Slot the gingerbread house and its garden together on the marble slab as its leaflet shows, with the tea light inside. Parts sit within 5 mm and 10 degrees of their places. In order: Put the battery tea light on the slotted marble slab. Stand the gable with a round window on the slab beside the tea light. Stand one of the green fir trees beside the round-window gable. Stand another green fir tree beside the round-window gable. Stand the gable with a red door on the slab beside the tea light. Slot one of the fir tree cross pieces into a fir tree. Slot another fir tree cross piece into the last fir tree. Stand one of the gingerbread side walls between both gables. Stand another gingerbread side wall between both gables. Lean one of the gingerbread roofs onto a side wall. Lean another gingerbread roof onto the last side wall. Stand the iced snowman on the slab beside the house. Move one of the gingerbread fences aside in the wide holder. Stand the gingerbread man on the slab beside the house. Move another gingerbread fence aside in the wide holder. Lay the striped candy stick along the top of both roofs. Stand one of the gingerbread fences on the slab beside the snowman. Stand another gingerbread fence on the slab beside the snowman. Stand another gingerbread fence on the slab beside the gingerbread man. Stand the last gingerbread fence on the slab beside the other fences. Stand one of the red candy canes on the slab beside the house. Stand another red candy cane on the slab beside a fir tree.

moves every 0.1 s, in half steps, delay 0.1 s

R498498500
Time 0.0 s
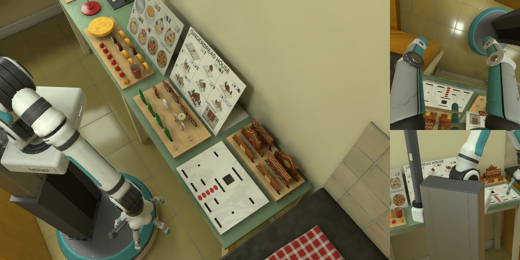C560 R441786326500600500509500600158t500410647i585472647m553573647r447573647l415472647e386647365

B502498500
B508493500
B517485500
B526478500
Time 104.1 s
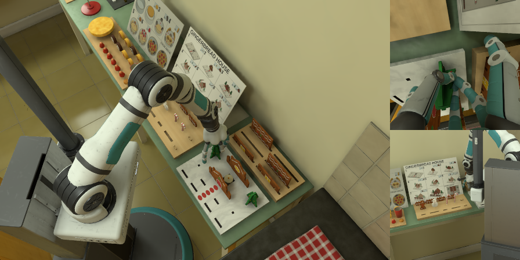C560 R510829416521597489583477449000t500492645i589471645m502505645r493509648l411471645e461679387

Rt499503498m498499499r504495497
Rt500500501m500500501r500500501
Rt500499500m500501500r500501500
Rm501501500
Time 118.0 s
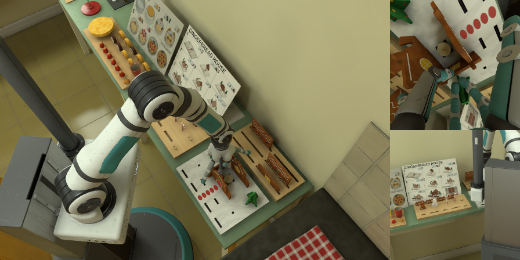C560 R510816394501600501448500585017t500484647i612463629m510513647r491514646l391464633e466667367

R542424483506540503500
R551434482508550503500
R557446481508556503500l497499498
R559464479508558503500
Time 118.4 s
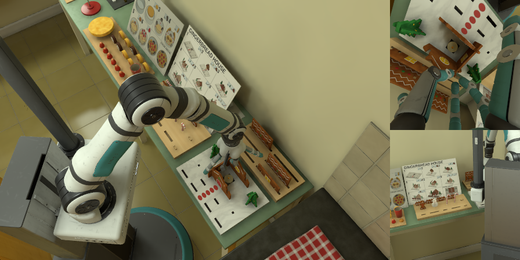C560 R520802391500600506477495597017t500484647i613463629m510513647r491514646l390464632e462660360

R561486477508558501500l497499497
R559506477508558499500
R557514479508558499500
R557518479510558497500
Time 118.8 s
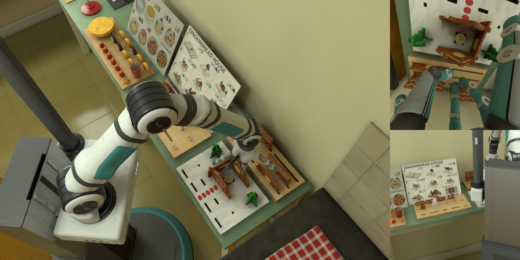C560 R533800387503599511520489597017t500484647i613463629m510513647r491514646l387463629e466662355

R559520479509558495500
R559520477509558495500
R557522479507558495500
R553532480507554495500
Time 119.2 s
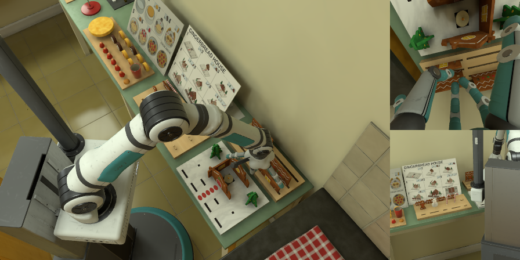C560 R547805383510598514559482579017t500484647i613463629m510513647r491514646l387463629e473667353

R548548484505548493500
R536558484505538495500
R521556491502524496500
R511542495500512496500
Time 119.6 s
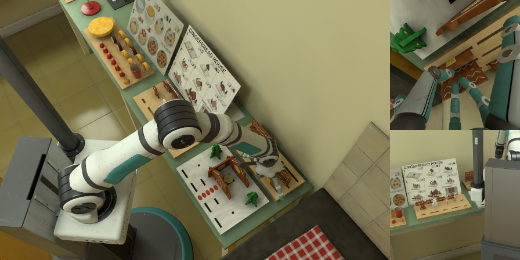C560 R556816380518598513580478555017t500484647i613463629m510513647r491514646l387463629e480676353

R502524498500504498500
R498510498
R496504498
R496502498
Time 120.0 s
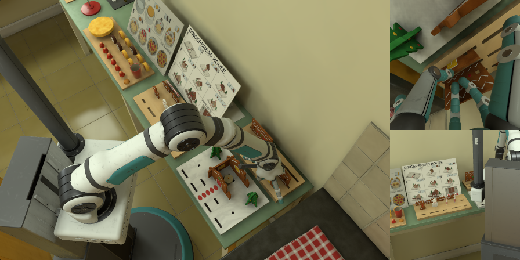C560 R558821380519597512582477552017t500484647i613463629m510513647r491514646l387463629e482681353

hold
hold
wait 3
R498506500
R498516500
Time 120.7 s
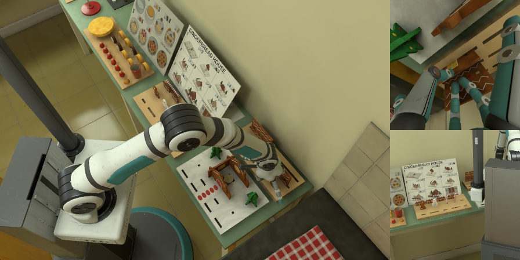C560 R557821380519597512582477553017t500484647i613463629m510513647r491514646l387463629e483681353

R498528500
R498534498t500502500m499499500r500499500
R498528498t500502499m499499499
R498516498t500506497i497501503m497496498r502496498l503501503
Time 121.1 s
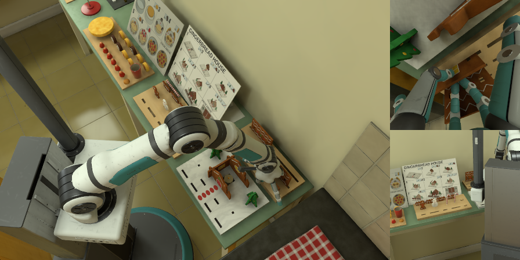C560 R557828380519597512582477553016t500485647i613463629m509513647r491513646l387463629e485686354

R498506500t500502500i501500500m498498500r501498500l501500500
Rt500503501m498497501r502497501l500500499
Ri501500499l498500499
R496498498t500504500m497496500r503497500
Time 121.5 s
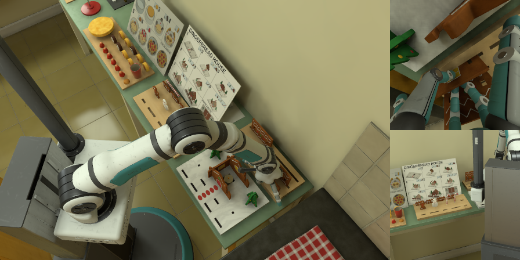C560 R558829380519597512582477553009t500488647i612464630m507510647r492511647l388464629e485688354

Rt500499500m500499500r504495500l499500500
Rt500501499m499498499r502498499
Rt500506496i501500499m496494496r504495496l503501503
Rt500512493i498501502m493491493r506493493l505501505
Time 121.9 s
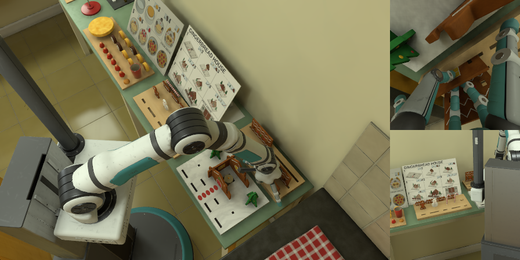C560 R557829380519597512582477553007t500488647i610464632m507509647r493509648l387464629e485687354

Rt500514492i495501504m492490492r507491492l507502506
R498496498i494502505r507491494l507502506
R498488498t500512493i494502505l507502505
R498476498i494502504l505501503
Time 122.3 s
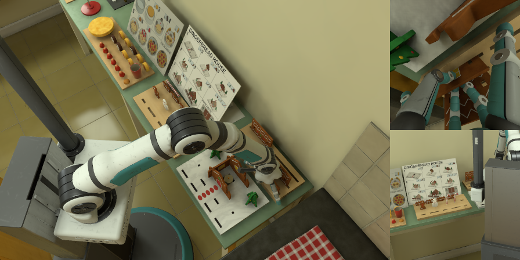C560 R557829380519597512582477553005t500490646i605466636m506509646r494509646l396466637e485688354

R498458498i496501503l503501502
R498442498500502500500
R492430497500510500500i497501502
R482428496498520502500i499500501l497499498
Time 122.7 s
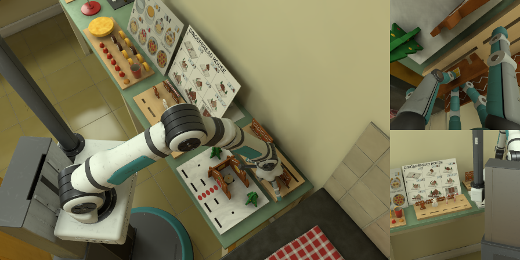C560 R557818379519597512584477550004t500490646i600467640m506508646r494508647l403468642e481679353

R473436493498534502500
R465448490500548502500i499500500r506492494
R457458489500556504500
R455460488499560506500
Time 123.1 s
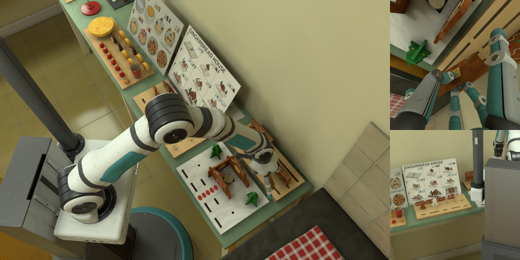C560 R550807378520598505595479521004t500490646i598468641m506508646r494508646l402468641e473668353

R453460488499562506500i496501502
R455460486500562504500i495502503l499500499
R455460486501562504500
R453460486501562504500i496502502
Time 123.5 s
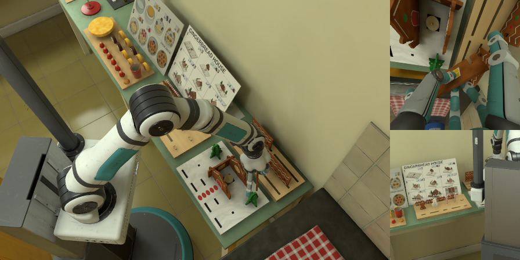C560 R541799375517598496596482477004t500490646i593470643m506508646r494508646l403469642e466661353

R453464486501562504500
R455472488501562504500
R455492488501560504500i498500501
R455516486501558504500
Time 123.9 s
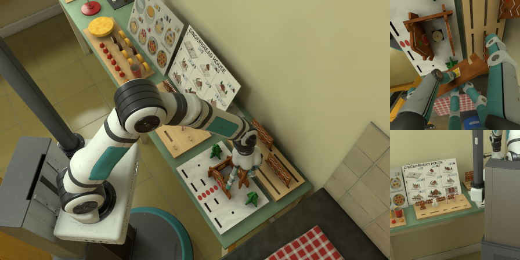C560 R531794372511599491576485437004t500490646i591471645m506508646r494508646l405469643e461656353

R463538489504550502500
R471552490504540502500
R481554494502524502500
R490548497500510500500
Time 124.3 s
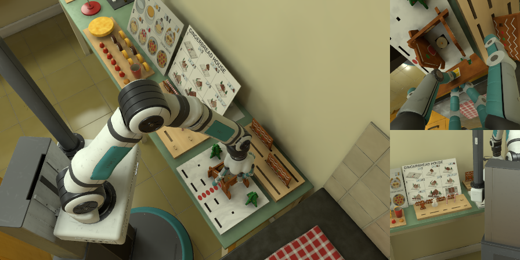C560 R525802371507599490555488418004t500490646i589471645m506508646r494508646l405469643e463658354

R494532497
R496518498
R498506498
R498502498
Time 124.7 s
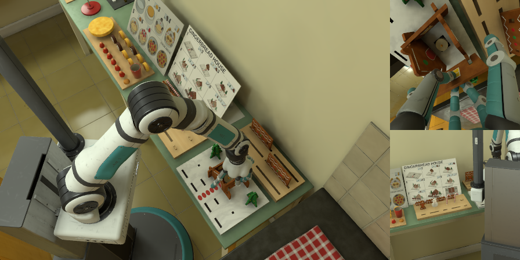C560 R525809371506599489554488417004t500490646i589471645m506508646r494508646l405469643e467662356

R498500498500502500500
hold
Rr506493495
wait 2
R496500500502498500500
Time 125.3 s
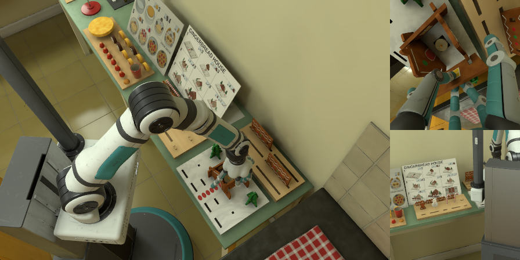C560 R525809371506599489553488416004t500490646i589471645m506508646r494508646l405469643e467663356

R496502500
R496504498
R498504498
R498504500
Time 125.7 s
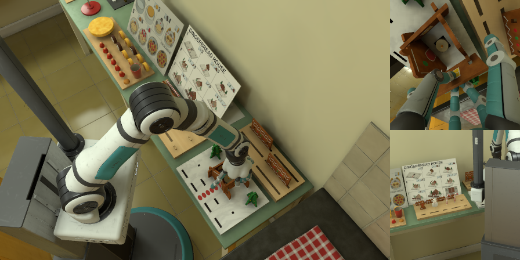C560 R524810371506599490554488416004t500490646i589471645m506508646r494508646l405469643e468663356

R498506500
R498514498
R498520498
R496526498t500513492m494490493r506494495
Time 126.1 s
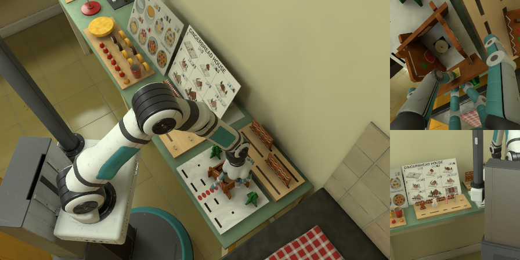C560 R524814371506599490554488416004t500490646i589471645m506508646r494508646l405469643e470665356

R496530498
R498532500
R498532498
R498530498
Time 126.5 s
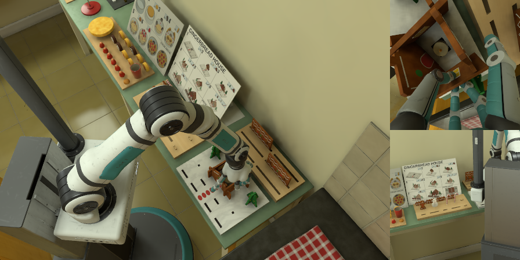C560 R524820371506599490554488416004t500490646i589471645m506508646r494509646l405469643e472669358

R498530498
R496524500
R496514500
R498506498
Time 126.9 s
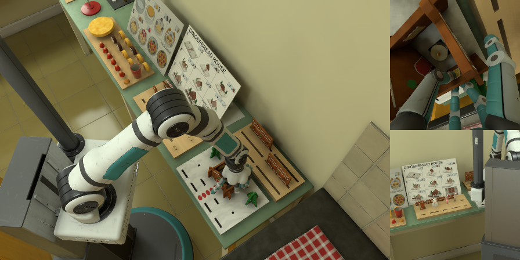C560 R524826371506599490554488416004t500490646i589471645m506508646r494509646l405469643e476674359

R498502498
R498500498
hold
Rm493490493r505494496
